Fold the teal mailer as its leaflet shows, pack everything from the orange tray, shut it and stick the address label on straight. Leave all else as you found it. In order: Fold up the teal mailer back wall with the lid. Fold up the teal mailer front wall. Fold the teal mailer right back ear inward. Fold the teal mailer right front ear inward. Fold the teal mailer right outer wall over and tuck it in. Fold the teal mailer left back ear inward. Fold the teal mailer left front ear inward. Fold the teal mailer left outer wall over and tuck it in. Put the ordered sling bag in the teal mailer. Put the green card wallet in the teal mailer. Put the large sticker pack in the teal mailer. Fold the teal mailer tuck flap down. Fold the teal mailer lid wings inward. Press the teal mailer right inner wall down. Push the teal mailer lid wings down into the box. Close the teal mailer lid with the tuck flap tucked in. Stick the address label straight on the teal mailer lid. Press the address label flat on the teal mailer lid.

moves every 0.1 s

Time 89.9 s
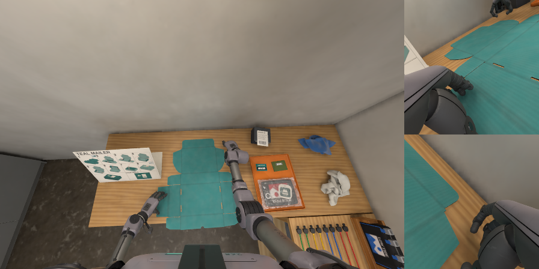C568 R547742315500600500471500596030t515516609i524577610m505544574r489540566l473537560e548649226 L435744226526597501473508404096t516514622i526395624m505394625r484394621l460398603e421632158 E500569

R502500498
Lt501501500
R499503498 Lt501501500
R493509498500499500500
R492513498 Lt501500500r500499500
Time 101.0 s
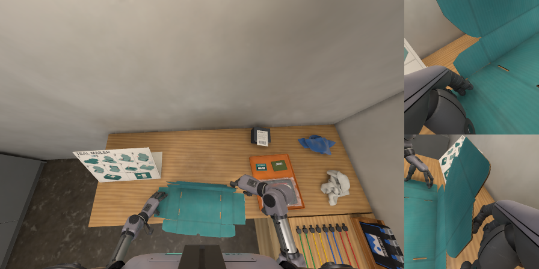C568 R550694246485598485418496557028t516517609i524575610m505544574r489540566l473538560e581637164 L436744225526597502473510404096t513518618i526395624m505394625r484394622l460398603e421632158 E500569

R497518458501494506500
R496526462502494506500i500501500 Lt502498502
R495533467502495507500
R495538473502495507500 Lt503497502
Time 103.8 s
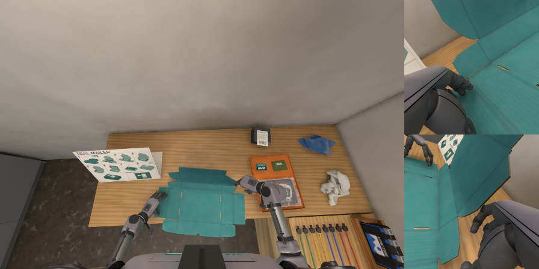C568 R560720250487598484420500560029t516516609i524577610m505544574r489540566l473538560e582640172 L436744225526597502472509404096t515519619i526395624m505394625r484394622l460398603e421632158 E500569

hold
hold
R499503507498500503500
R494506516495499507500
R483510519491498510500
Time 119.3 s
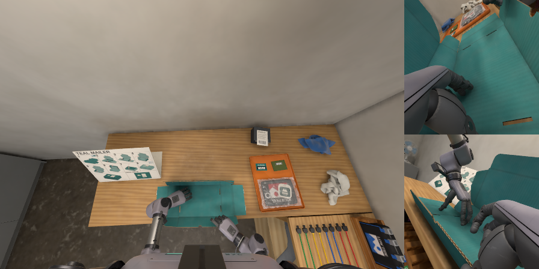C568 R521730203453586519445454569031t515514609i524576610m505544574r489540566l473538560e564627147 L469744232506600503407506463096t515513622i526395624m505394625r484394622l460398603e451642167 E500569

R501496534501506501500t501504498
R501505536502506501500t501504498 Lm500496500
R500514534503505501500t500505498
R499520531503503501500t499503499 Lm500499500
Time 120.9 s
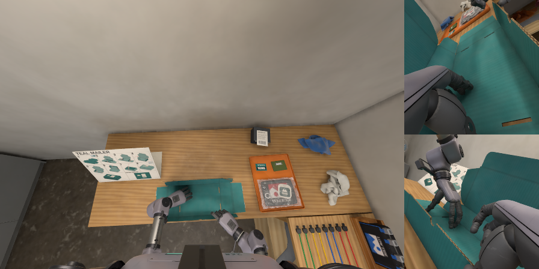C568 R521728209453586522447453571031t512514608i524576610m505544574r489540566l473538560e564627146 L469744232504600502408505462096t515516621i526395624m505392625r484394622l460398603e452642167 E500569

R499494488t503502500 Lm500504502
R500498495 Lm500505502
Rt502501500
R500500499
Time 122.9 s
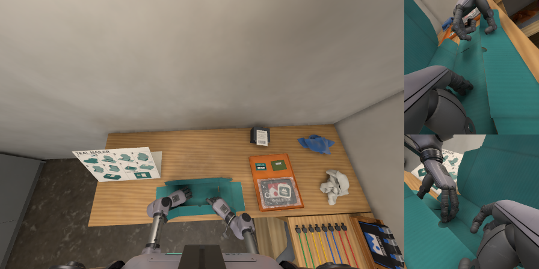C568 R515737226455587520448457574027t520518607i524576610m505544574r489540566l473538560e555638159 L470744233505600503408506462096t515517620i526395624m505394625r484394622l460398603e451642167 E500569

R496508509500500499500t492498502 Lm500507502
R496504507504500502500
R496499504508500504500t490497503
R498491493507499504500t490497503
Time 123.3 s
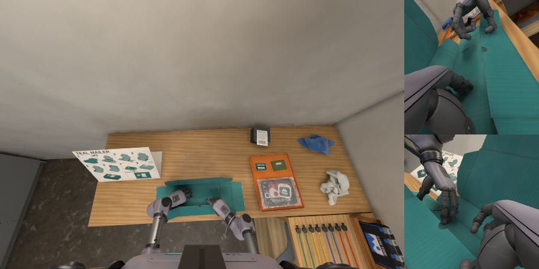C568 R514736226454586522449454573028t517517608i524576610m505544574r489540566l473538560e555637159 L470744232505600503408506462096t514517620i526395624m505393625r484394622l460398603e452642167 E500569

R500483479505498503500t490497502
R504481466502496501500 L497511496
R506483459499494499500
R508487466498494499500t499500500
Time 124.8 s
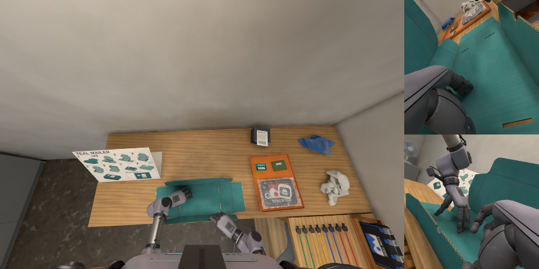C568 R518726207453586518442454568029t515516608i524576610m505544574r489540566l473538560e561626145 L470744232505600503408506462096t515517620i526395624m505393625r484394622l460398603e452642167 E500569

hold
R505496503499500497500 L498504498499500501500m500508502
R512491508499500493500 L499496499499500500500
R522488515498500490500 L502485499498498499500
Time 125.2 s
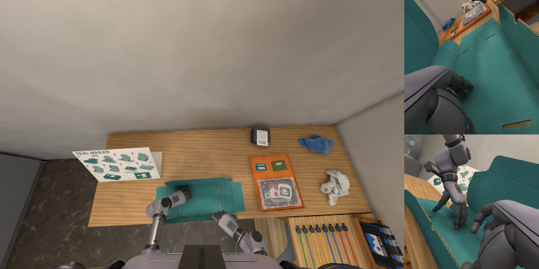C568 R522724209459589517439459568029t515516608i524576610m505544574r489540566l473538560e561624143 L470742232506600502408506462096t513516620i526395624m505400627r484394622l460398603e452642166 E500569

R531490522498500488500 L505476499496496498500t500498501m500498499
R539494528498499488500 L511474497493493495500t502497502m500494498
R541499529497499490500 L513479497491491493500t502497502m500494498
R540503530496500492500 L515491496490490492500t501498502m500496499
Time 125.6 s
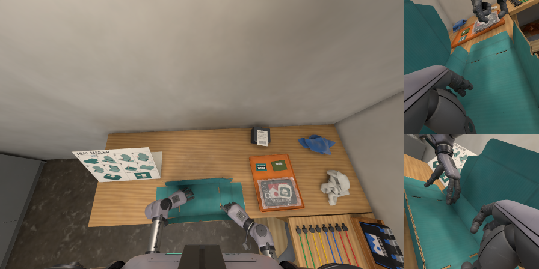C568 R539722221473595513433472569029t515516608i524576610m505544574r489540566l473538560e568624144 L475732230514599493413509451096t515513622i526395624m505395625r484394622l460398603e455639162 E500569

R540506531496499493500 L515504496490489492500
R540509531496499494500 L514517496490490492500
R540511532496499495500 L512525496491491493500
R537513533495499496500 L506525498495495496500
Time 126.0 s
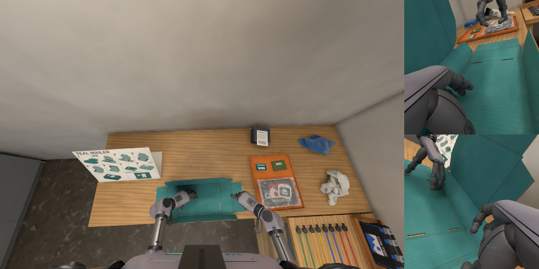C568 R555725232480598507431480569029t515516608i524576610m505544574r489540566l473538560e581630154 L480739228525595483422510439096t515512623i526395624m505394625r484394622l460398603e455641166 E500569

R535516535494499496500 L502521499
R530518536493499497500 L500514501
R525522537492498498500 L499511499
R512528537490498500500 L499510496t497497501
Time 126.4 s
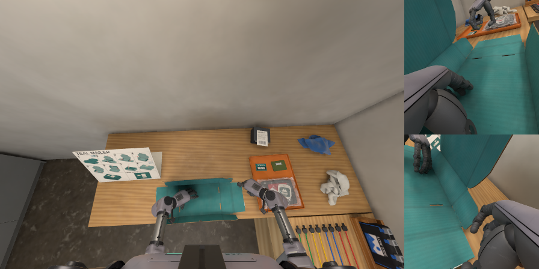C568 R569735250483598494428492569029t515516608i524576610m505544574r489540566l473538560e587639172 L481744229526595481423509437096t518515622i526395624m505394625r484393622l460398603e454643169 E500569

R496530536488498502500 Lt496496501
R478526528488498504500
R468522518490498504500 Lt495495501
R468516509493499503500 Lt494494502
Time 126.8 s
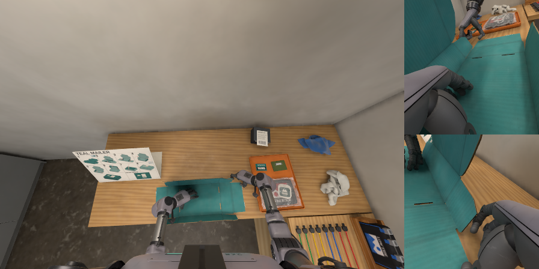C568 R559746260478595478427499568029t515516608i524576610m505544574r489540566l473538560e577649195 L481743229525595481422508437096t518515622i526395624m505394625r484393621l460398603e455643169 E500569

R475509505495499502500 Lt494493502
R487504501 Lt493493502
Lr500502501
Lt492493502
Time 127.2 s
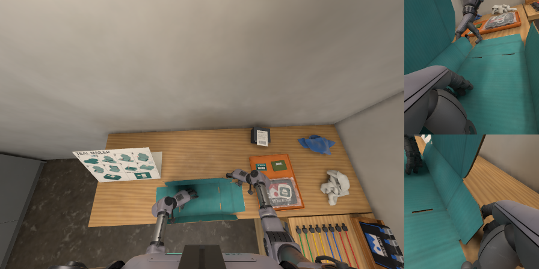C568 R554747261477594475426500567029t516516608i524576610m505544574r489540566l473538560e572650199 L481743229525595481423508437096t517514622i526395624m505394625r484392621l460398603e455643169 E500569

Lr500503501
R500500498 L499510497t492492502
R501496490500502500500 Lt492492502
R501491481500503500500 Lt491491502r500504501
R499490479501505502500
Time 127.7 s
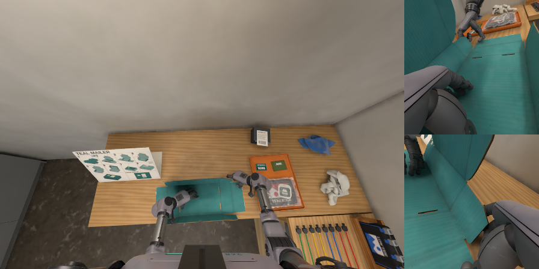C568 R555745257476594475428500569029t516516608i524576610m505544574r489540566l473538560e573650194 L481743229525595481423508437096t517514622i526395624m505394625r484392621l460398603e455643169 E500569

R496489482503508503500 Lt491491502
R495491486505509504500 Lt490490502r500505502
R494493490506509505500
R493493494506509506500 Lr501506502
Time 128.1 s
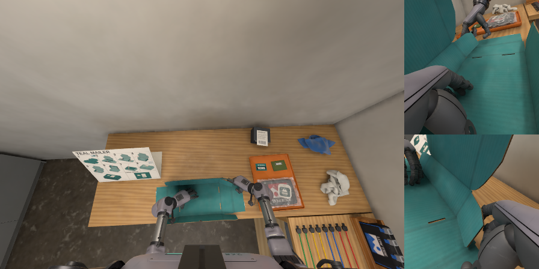C568 R552742251469594485437492577029t516516608i524577610m505544574r489540566l473538560e575646182 L481743229525595481423508437096t517514622i526395624m505394625r484392621l460398603e455643169 E500569

R492493494506508505500i500500499 Lt490489502r501506502
R491494493506508505500 Lr501507502
R490495493507508505500 Lt489488502
R490496493508508505500 Lr501507503
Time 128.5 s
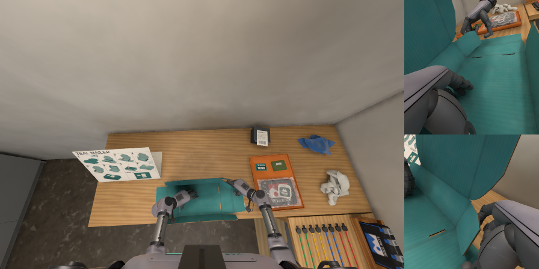C568 R549739249461592498448480583029t516516608i524576609m505544574r489540566l473538560e575644174 L481743229525595481423507437096t516514622i526395624m505394625r484392621l460398603e455643169 E500569

R488496493508508505500 Lt489487502r501508503
R487496493507508504500
R485495493507507504500i500500501 Lt489487502
R479495489505506503500 Lt489486502r501509502
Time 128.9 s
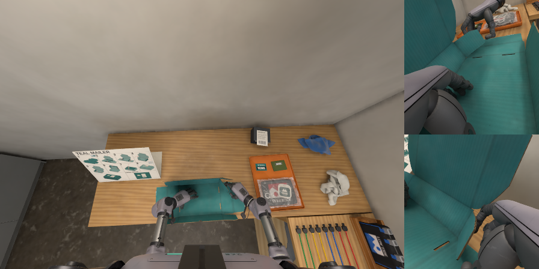C568 R543737247456589513460468586029t516516608i524576609m505544574r489540566l473538560e574641169 L481743229525595481423507436096t516514622i526395624m505394625r484392622l460398603e455643169 E500569

R473495488502504501500i500501501
R469496494500503500500i500501500 Lt489485503r501510502
R469497504500503500500 Lt489484503
R470499512502504501500
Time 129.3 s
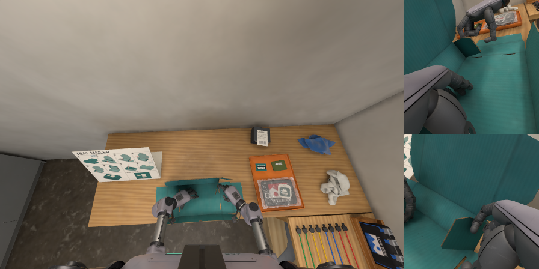C568 R531735245456588517465466587029t516516608i524576610m505544574r489540566l473538560e562640164 L481743229525595481423507436096t516514622i526395624m505394625r484392621l460398603e455643169 E500569

R471502516504506501500 Lt488484503r501511503
R475506517505507502500
R477510517506507502500 Lt488483503r501512503
R482512517506506502500
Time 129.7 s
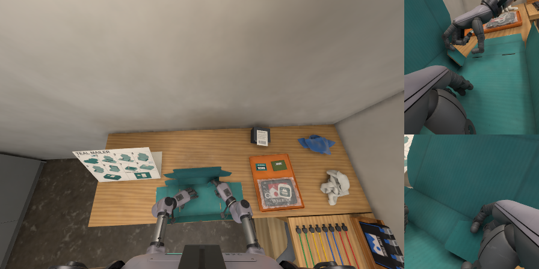C568 R519737252456585528475459587029t516516608i524577610m505544574r489540566l473538560e554643169 L481743229525595481423508436096t516513622i526395624m505394625r484391621l460398603e455643169 E500569

R486511515505505501500 Lr501513503
R493507509
Lt488483502r501514503
hold
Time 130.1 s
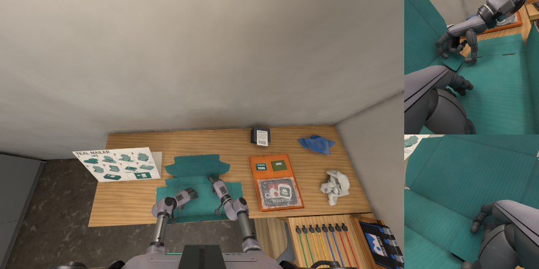C568 R516740257457584533479455587029t516516608i524577610m505544574r489540566l473538560e553646175 L481743229525595481424508436096t515514622i526395624m505394625r484392621l460398603e455643169 E500569

R501500499 Lt488482502r501514504
R504496494499499500500 Lr501515504
R509491489497497500500 Lt488481503
R514489486495495499500 Lt488481503
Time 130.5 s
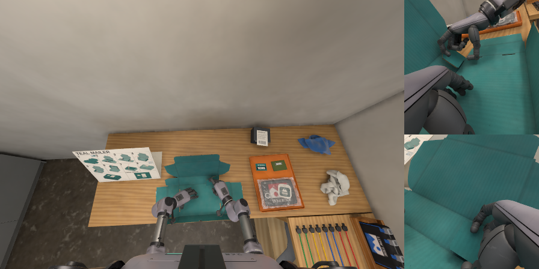C568 R518739254456584531477456587029t516516608i524577610m505544574r489540566l473538560e554644171 L481743229525595481423507436096t515514622i526395624m505394625r484392621l460398603e455643169 E500569

R518489488494493498500 Lt488480503r502516503
R523490490494492498500
R527492492495493498500 Lr502516503
R528495495497495498500 Lt488479503r502517503
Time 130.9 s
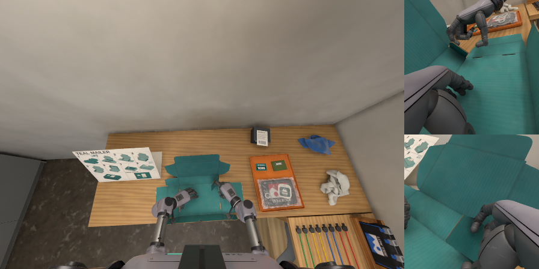C568 R527734249456588519467464587029t516516608i524577610m505544574r489540566l473538560e559641166 L481743229525595481423507436096t515514622i526395624m505394625r484392621l460398603e455643169 E500569

R528498499499496499500
R524500503
R520501505500499500500 Lt488478503
R515497505500499500500
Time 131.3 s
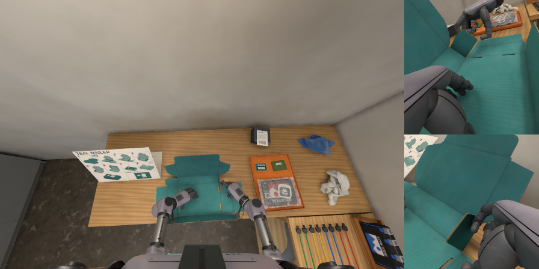C568 R538734249456588516463466586029t516516608i524577610m505544574r489540566l473538560e569641167 L481743229525595481423507436096t515514622i526395624m505394625r484393621l460398603e455643169 E500569

R510493505500499500500
R505494502 Lt489477504
R501498501
hold
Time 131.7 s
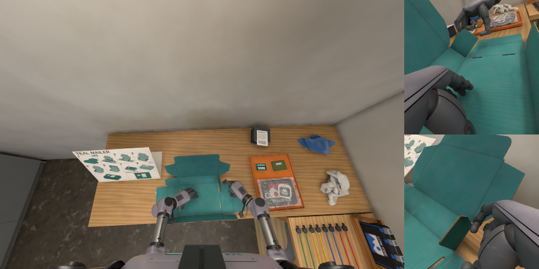C568 R541732250456588516462466586029t516516608i524577610m505544574r489540566l473538560e572641167 L481743229525595482423508436096t515513623i526395624m505394625r484394621l460398603e455643169 E500569

hold
hold
Lt489478503
hold
R500500501 Lt489479503
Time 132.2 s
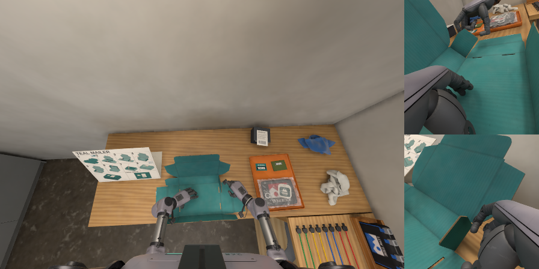C568 R541732250456588516462466586029t516516608i524577610m505544574r489540566l473538560e572641167 L481743229525595481423507436096t515512623i526395624m505394625r484394622l460398603e455643169 E500569

Lr502516504
hold
hold
R510499502498496502500
R520499506496493504500
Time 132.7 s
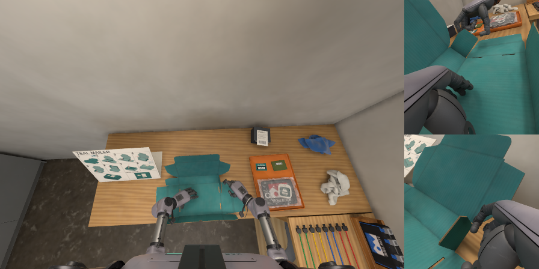C568 R542732251454588514461466586029t516516608i524577610m505544574r489540566l473538560e574641168 L481743229525595481423508436096t515512623i526395624m505394625r484394622l460398603e455643169 E500569

R525498514493490505500 Lt489480503r501516503
R522498520490488505500 Lt489480503
R516498526488487505500 Lr501515502
R506499528487487505500 Lt489481503
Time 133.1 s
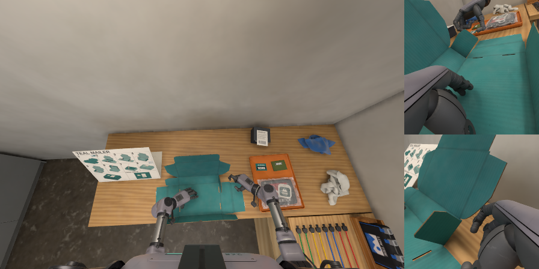C568 R551731258447585494449474582029t516516608i524577610m505544574r489540566l473538560e583644183 L481743229525595482424508436096t515512623i526395624m505394625r484395622l460398603e455642168 E500569

R495500527486487504500
R486502526485488503500 Lr501514502
R479503522485488503500 Lt489481503
R475504518486489502500 Lr501513503
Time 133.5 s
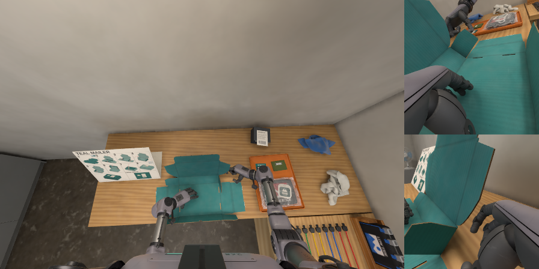C568 R546731267446577466436488575029t516516608i524577610m505544574r489540566l473538560e577650204 L481743229525595482423508436096t515513623i526395624m505394625r484395622l460398603e455643169 E500569

R476503513488491501500 Lt490482503r501513503
R481502507491494501500
R490498499 Lr501513503
R497494493499499500500 Lr501512503
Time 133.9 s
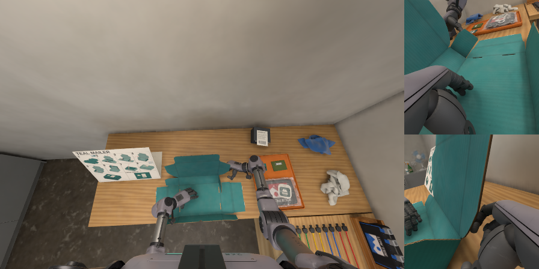C568 R538732270448570451429496570029t516516608i524577610m505544574r489540566l473538560e570651216 L481743229525595482423508436096t515513623i526395624m505394625r484395622l460398603e455643169 E500569

R501492487 Lt490483502
R501491487
R501491486
R501493486 Lr501511502
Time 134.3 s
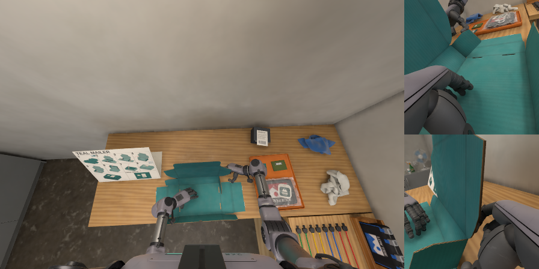C568 R538728264449571451428496570029t516516608i524577610m505544574r489540566l473538560e571651207 L481743229525595481423508436096t515513623i526395624m505394625r484395622l460398603e455643169 E500569

R501494486 Lt490483503
R501495485i500499500
R501496485
R501497486
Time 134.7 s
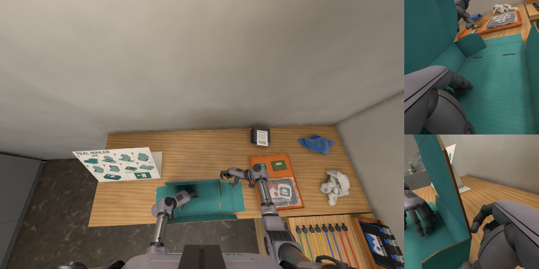C568 R539726258449571451429496570029t516516608i524577610m505544574r489540566l473538560e573650199 L481743229525595482423508436096t515513623i526395624m505394625r484395622l460398603e455643169 E500569

R500499492 Lr501510503
R500500497
hold
R500500501 Lr501510502
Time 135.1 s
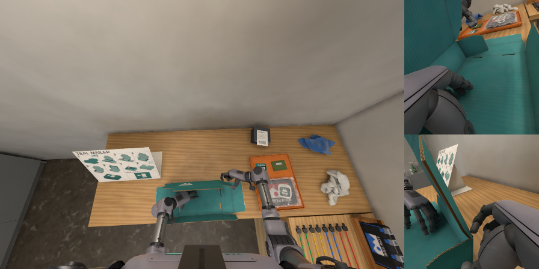C568 R539725256449571451429496570029t516516608i524576610m505544574r489540566l473538560e573650197 L481743229525595482423508436096t515512623i526395624m505394625r484395622l460398603e455643169 E500569

R500501504 Lr501509502
R499501508
R499501509 Lt490484502
R499502509
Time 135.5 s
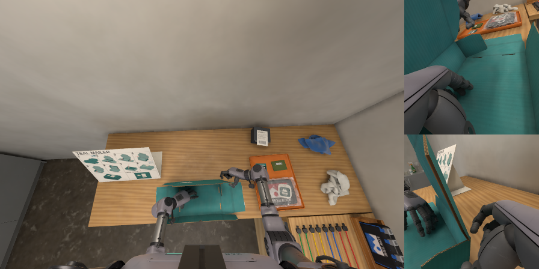C568 R539726259448570451429496570029t516516608i524576610m505544574r489540566l473538560e573650200 L481743229525595481423508436096t515512623i526395624m505394625r484395622l460398603e455643169 E500569

R500504511 Lt490485502
R500504513
R500503508 Lr501508502
R500501503 Lt491484503
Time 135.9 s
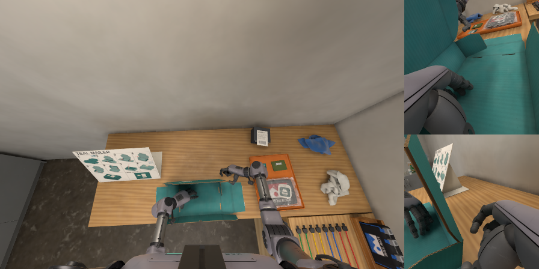C568 R538727263449570451428496570029t516516608i524576610m505544574r489540566l473538560e572651205 L481743229525595481423507436096t515512623i526395624m505394625r484395622l460398603e455642168 E500569

hold
hold
R508502495501501498500
R518505488502502497500 Lt491485502
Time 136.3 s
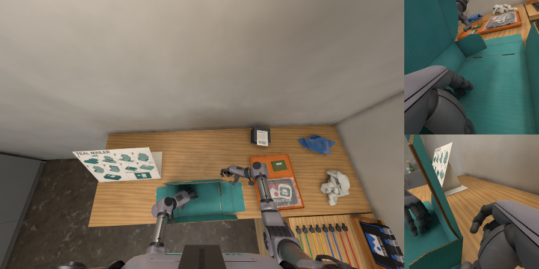C568 R541728261449572452429497570029t516516608i524576610m505544574r489540566l473538560e573651204 L481743229525595482423508436096t515512623i526395624m505394625r484394622l460398603e455643168 E500569

R527508478504503496500 Lt491486502r501507502
R531509472505504495500
R532510463505504494500 Lt491486502r501507501
R529510460506505494500
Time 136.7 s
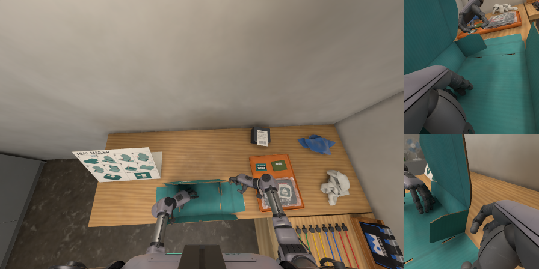C568 R554732248453579461433497574029t516516608i524576610m505544574r489540566l473538560e582647191 L481743229525595481423507436096t515513623i526395624m505394625r484395622l460398603e455643169 E500569

R523510456506505494500
R518510453506504494500
R512510450506504494500 Lr501506502
R505511450506505494500
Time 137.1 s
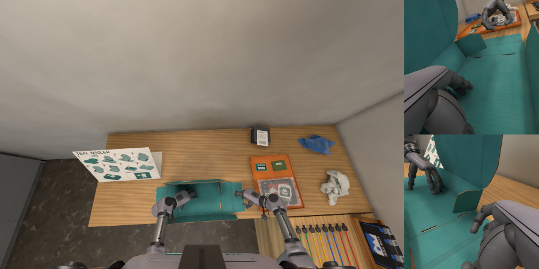C568 R561737228458586471438496578029t516516608i524576610m505544574r489540566l473538560e588639173 L481743229524595481423507436096t515512623i526395624m505394625r484394621l460398603e455643169 E500569

R495512451507505494500
R485514454507505494500
R475516464507504494500
R467516473506504495500
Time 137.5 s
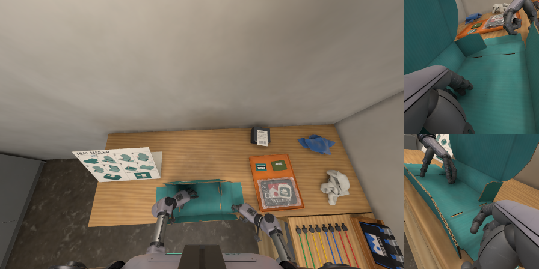C568 R554743211465592483443493582029t516516608i524576610m505544574r489540566l473538560e582633159 L481743229524595481423507436096t515512623i526395624m505394625r484394621l460398603e455643169 E500569

R468513485505503497500 Lt491487502r501506502
R476509494503502498500
R488503503503498500500
R497498507504495503500
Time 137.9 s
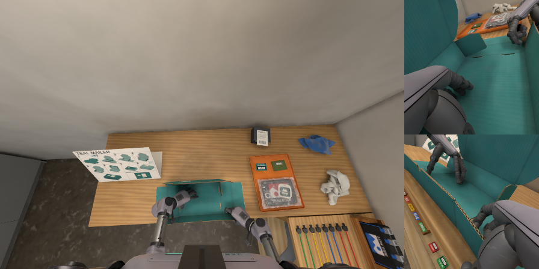C568 R545746209466593489443489581029t516516608i524576610m505544574r489540566l473538560e572634156 L481743229524595481423507437096t515512623i526395624m505394625r484394622l460398603e455643169 E500569

R502496509505493504500 Lt491488502
R502495509506492504500 Lr501505502
R501495509506492505500
R501495507505491506500 Lt492488502
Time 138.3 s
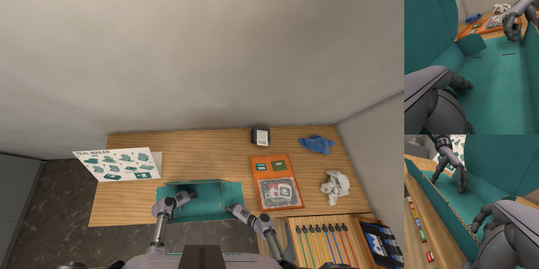C568 R545744213461592493435478573029t516516608i524576610m505544574r489540566l473538560e576636160 L481743229525595481423507436096t515512623i526395624m505394625r484394622l460398603e455643169 E500569

R500495507505491506500
R500494508505492505500
R498493509505492505500
R495490511506491504500
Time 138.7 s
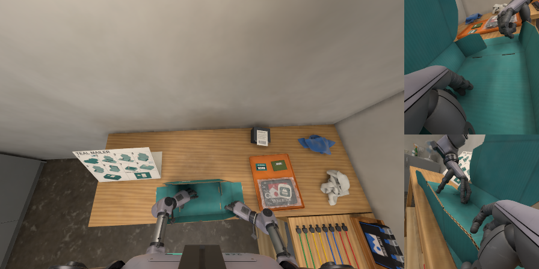C568 R545741216455589494428467562029t516516608i524576610m505544574r489540566l473538560e579638165 L481743229525595481423507436096t515512623i526395624m505394625r484394622l460398603e455643169 E500569

R492486511508493502500
R489482509509495500500t500501500
R488484507510496499500 Lr500504501
R489488506511497500500
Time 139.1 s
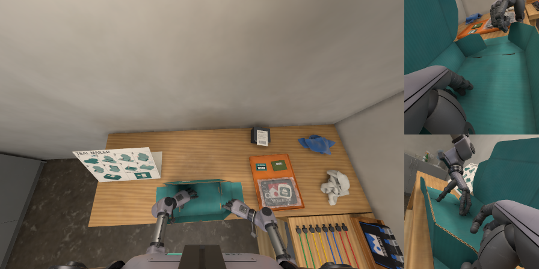C568 R540734220455589504424459550029t516516609i524576610m505544574r489540566l473538560e579637163 L481743229525595481423507436096t515512623i526395624m505394625r484394622l460398603e455643169 E500569

R490491505511498501500
R490491504511498501500
R489492504511498501500
R488493505510497502500 L500511498501501497500r500503501
